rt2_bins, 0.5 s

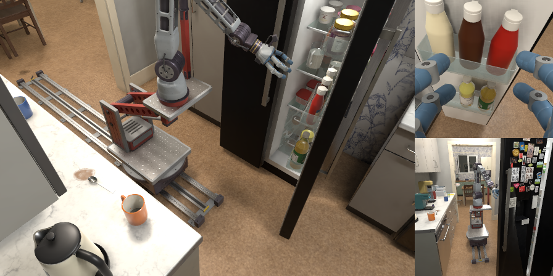R 781 214 1190, 85 26 -46, 36 -92 14, 64, tips 18 -41 146, 18 40 147, -18 40 147, -18 -40 147. Base. Camera 1224 -867 1897, -44 54 -71, 77 64 0

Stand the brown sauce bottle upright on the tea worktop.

0 160 181 102 164 87 97 125 128 128 128 128 128 128 128 128 128 128 128 128 128 128 128
